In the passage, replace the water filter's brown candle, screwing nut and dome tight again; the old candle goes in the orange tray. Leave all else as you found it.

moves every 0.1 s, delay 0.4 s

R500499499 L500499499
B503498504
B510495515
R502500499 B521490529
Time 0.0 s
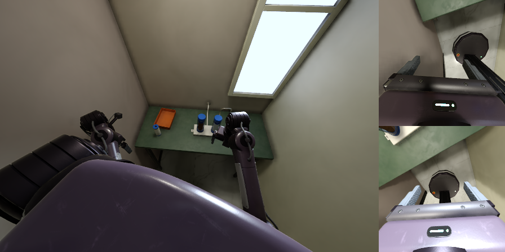C555 R544646320500600500589500454110e550620234 L414647323500600500589500453110e452622246

B531485542
B539481553
B545478562
B550477567
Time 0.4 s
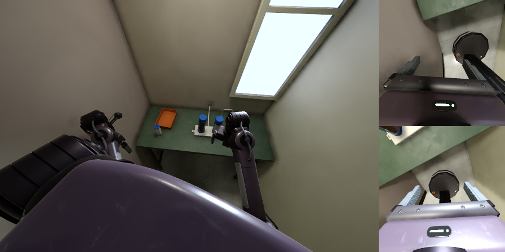C554 R545646321500600500589500454110e550620234 L414647323500600500589500453110e452622248

L500500499 B551477569
B550478568
B546479564
B541481557
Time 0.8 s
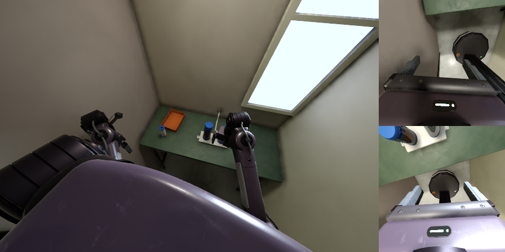C555 R545646320500600500589500454110e547620232 L414646323500600500588500453110e450622247

B534484548
B525488535
B515492521
B506497508
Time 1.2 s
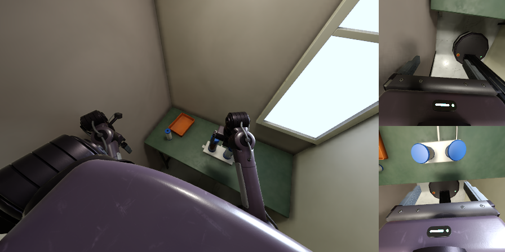C555 R544646320500600500589500454110e547620231 L413647322500600500589500453110e449622246

hold
hold
hold
hold
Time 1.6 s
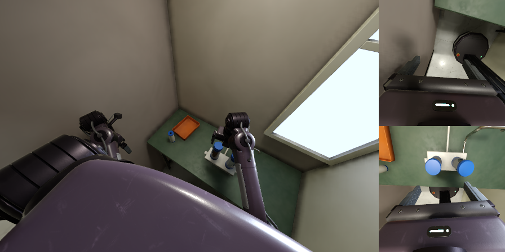C555 R544646319500600500589500454110e548620232 L413647322500600500589500453110e451622245

hold
hold
hold
hold
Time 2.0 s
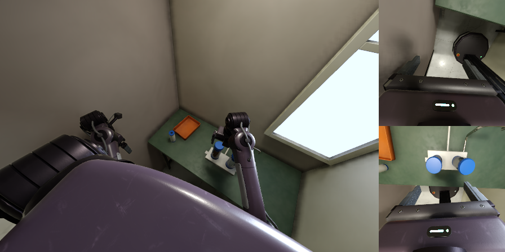C555 R544646320500600500589500454110e550620235 L414647323500600500589500453110e453622247

hold
R502499502505499498500 L509500503501501500500
R506498507511498494500 L520501509501502500500
R510497512518497490500 L531501515501503499500
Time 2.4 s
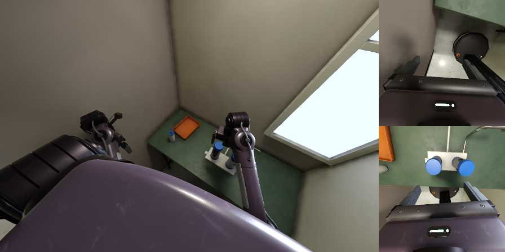C555 R544646320500600500589500454110e549620234 L414647322500600500588500453110e452622246

R513495517525495488500 L540501520502504499500
R512493519528495487500 L544502522503505499500
R510492517528495488500 L544503522503505498500
R508494513521496491500 L544503523503505498500
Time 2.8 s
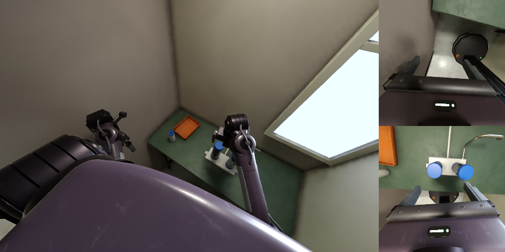C555 R546646323507599511590499456110e553621232 L420647325500600501588500452110e452622246

R506496508514497495500 L544503524502505498500
R502498504507498498500 L543502524502505498500
L542502523503505498500
R499499498501500500500 L543502522503505498500
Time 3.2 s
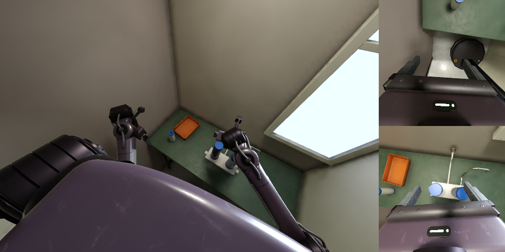C555 R550643331523584549592497462110e577618226 L438649336503600504584500445110e451622248

L543502522503505498500
L544502522502505498500e504501525
L544503523502505498500e506500527
L543503523502505498500e511499526
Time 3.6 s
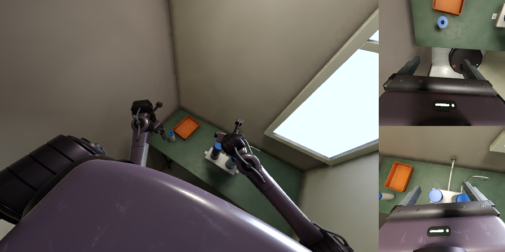C555 R551643332524579557593498464110e587612226 L458650346505600507579500439110e450623255

R500499499 L541502521503505498500e514498524
L533501516502504498500e512497519
L523500510501503498500
L511499505
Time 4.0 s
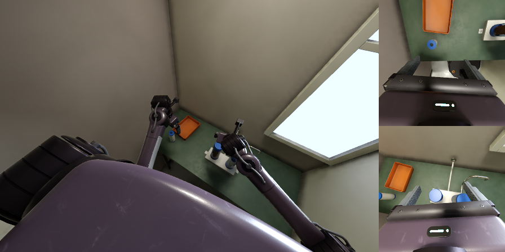C555 R551643332524578558593498464110e588612226 L477652356508599509574500433110e452624265

hold
L499499499501500500500
hold
L500500498
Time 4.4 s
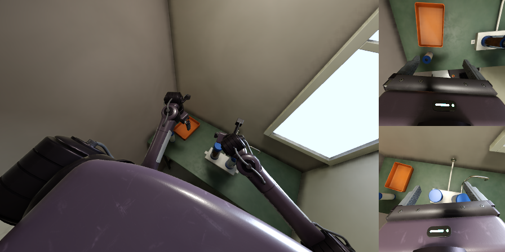C555 R551643332524578557593498464110e588612226 L490652363511599510571500429110e457623273

hold
L500499499
R499499498
hold
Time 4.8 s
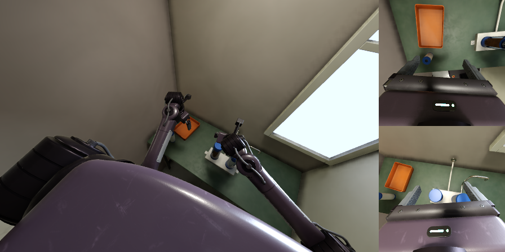C555 R551642332524578557593498464110e588612226 L490652363511599511571500429110e457623274

hold
hold
hold
Re502498504
hold
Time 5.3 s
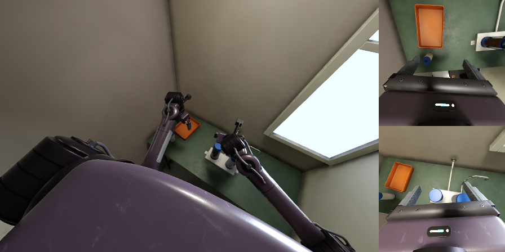C555 R551642332524578557593498464110e588612226 L490652363511599511571500429110e457623274

Re503497506
Re503495509
Re502495510
Re501496510
Re501495512
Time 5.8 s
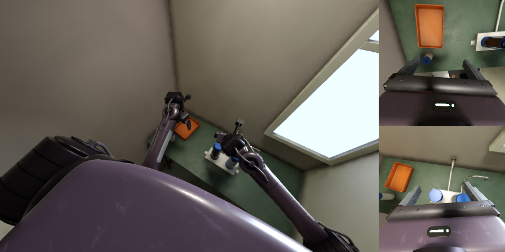C555 R551642332524578557593498464110e589611227 L490652363511599511571500429110e457622274

Re502493514
Re503491515
Re503489517
Re504487519
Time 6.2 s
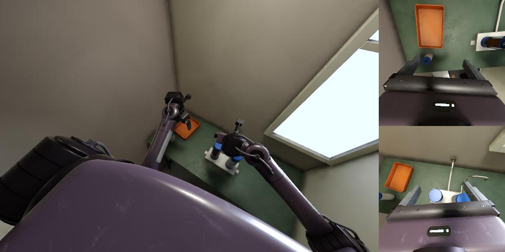C555 R551642332524578558593498463110e591608231 L490652363511599511571500429110e457622274

Re506484520
Re507480521
Re509475523
Re510470524
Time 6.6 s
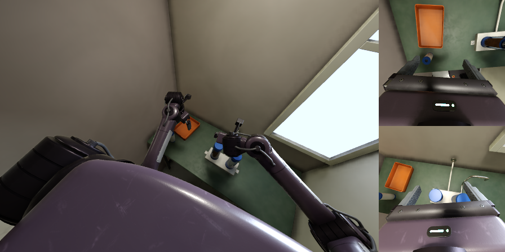C555 R551642332524578558593498464110e594604237 L490652363511599511571500429110e457622274

Re509468524
Re506475517
hold
hold
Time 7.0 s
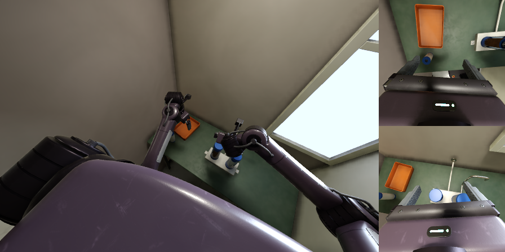C555 R551642332524578558593498464110e598596246 L490652363511599511571500429110e457623274

hold
hold
R499503499495502502461
R497508499490504504500
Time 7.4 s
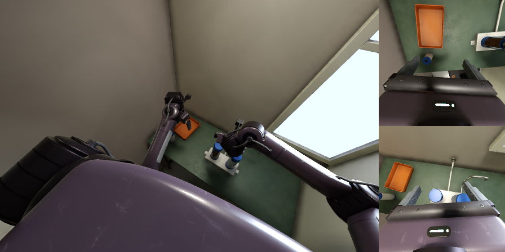C555 R551642332524578558593498463110e601586252 L490652363511599511571500429110e457623273

R492515498484507507500e482491525
R490520497479509510500e485470536
R490521497476511512500e484468534
R490521496475512514500e481479526
R490516495480510514500e483487518
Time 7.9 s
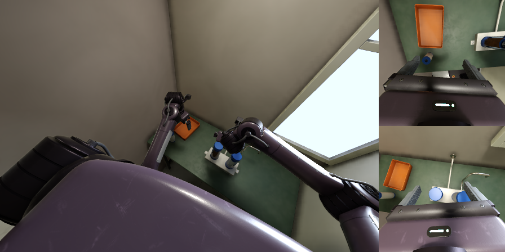C555 R551644332523583551592498461110e597589255 L490652363511599511571500429110e457623274

R492512496485507511500e485491513
R495507497491504507500e489493509
R497503498496502504500e494495506
R499501498498501502500
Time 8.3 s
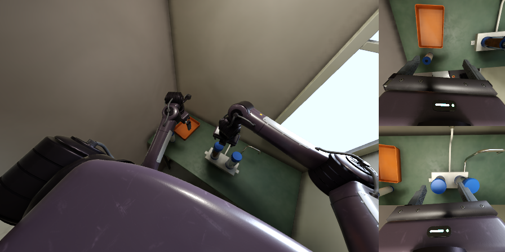C555 R546654331512598516585498447073e589578268 L490652363511599511571500429110e457622273

hold
hold
hold
hold
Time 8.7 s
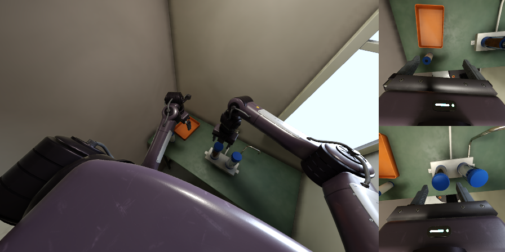C555 R544658330501600500581500441071e585574272 L490652363511599511571500429110e457623273

hold
R500499498
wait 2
R500506498500503500500e498497502
R500514498500505500500e497498502
R500524499500508500500e493505501
R499532499501510500500
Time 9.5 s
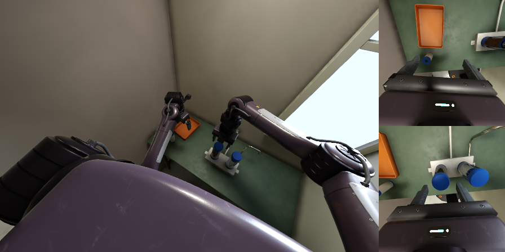C555 R544658330500600500580500441071e585574272 L490652363511599511571500429110e457623273

R499527498501509500500
R499518498500506500500
R500508498500503500500
hold
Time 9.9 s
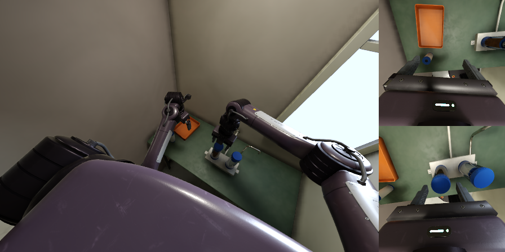C555 R543662330500600500577500436071e584575273 L490652363511599511571500429110e457623273

R501499499
R500499499500500500460
R500499499500500500460
R500499499500500500460
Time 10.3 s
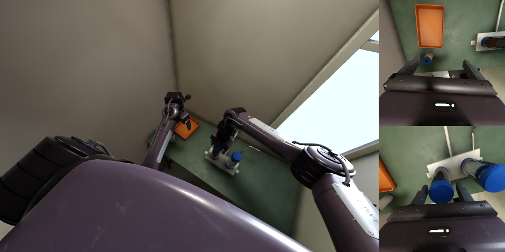C555 R543673330500600500569499427071e581579272 L490652363511599511571500429110e457623273

hold
hold
R501499498501500500460
R501499497501500500490
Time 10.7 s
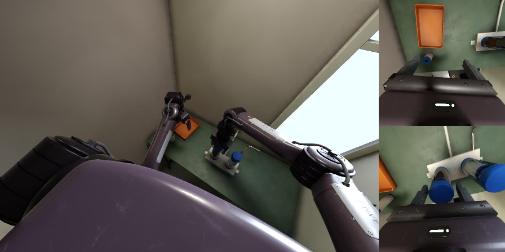C555 R543673330500600500569499427071e581579272 L490652363511599511571500429110e457623273

R501499498501500500490
R501499498500496500490
R501499498500477500500
R501499498500455500500
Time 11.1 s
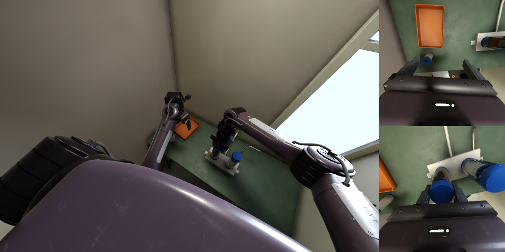C555 R543673330500600500569499427053e581579272 L490652363511599511571500429110e457622273

R501499498500444500500
R501499498500443500500
R501499498500444501500
R500499498500445501500
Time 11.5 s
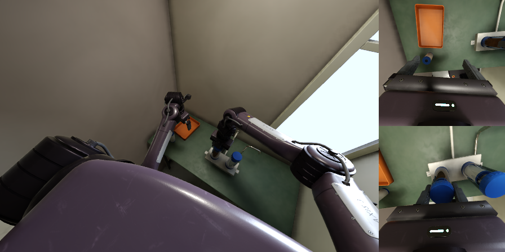C555 R543673330500600500583499444053e581579273 L490652363511599511571500429110e457623273

R500499498500446500500e496485507
R500499498500446500500
R500499498500446500500
R500499497499445500500
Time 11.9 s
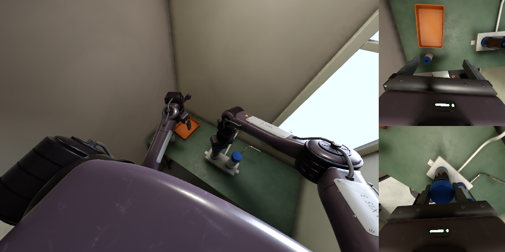C555 R543673330501600500599499516053e581574275 L490652363511599511571500429110e457623273

R500499497499445500500e492483507
R500499497499445500500
R500499497499446500500
R500499497499446500500
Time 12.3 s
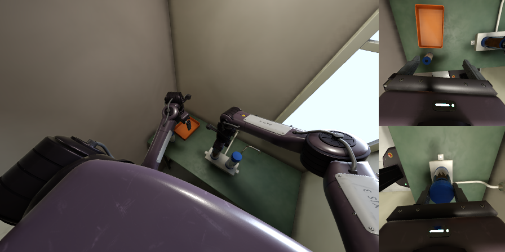C555 R543673330501600500555499583053e580567277 L490652363511599511571500429110e457623273

R500499497499445500500
R500499497499445500500e494497502
R500499497499446499500e497504500
R500499496500446499500e498503501
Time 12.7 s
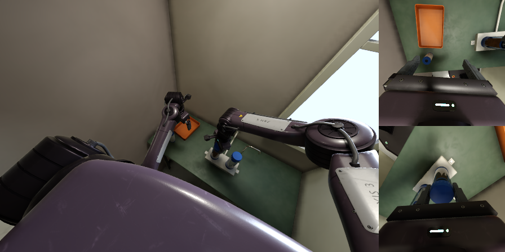C555 R543673330500600501466499594053e578560280 L490652363511599511571500429110e457623273

R501499496500445499500e497502502
R501499497500445499500e496499501
R501499497500446499500e496501501
R501499497500446499500e498504500
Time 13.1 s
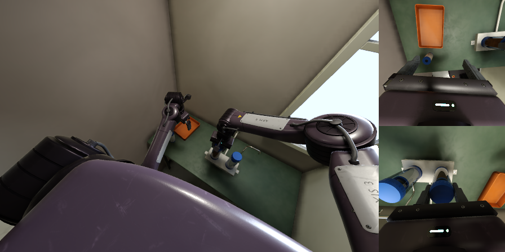C555 R543673330500600500407499538053e576557280 L490652362511599511571500429110e457622273

R501499497500446499500e497503501
R501499497500445499500e496500501
R501499497500445499500e497501500
R501499497500446499500e499504499
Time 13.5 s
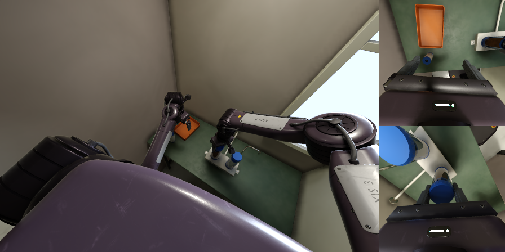C555 R543673330499600500410500456053e576557281 L490652362511599511571500429110e457622273

R501499497501446500500
R501499497501445500500e496495502
R501499497501445500500
R501499497501450500514
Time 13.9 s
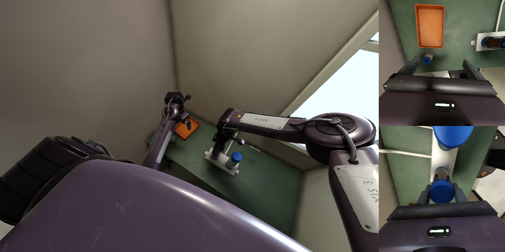C555 R543673330500600500472500404053e576557281 L490652362511599511571500429110e457623273

R501499498501469500500
R501499498501489500500
hold
R500499499500504500500
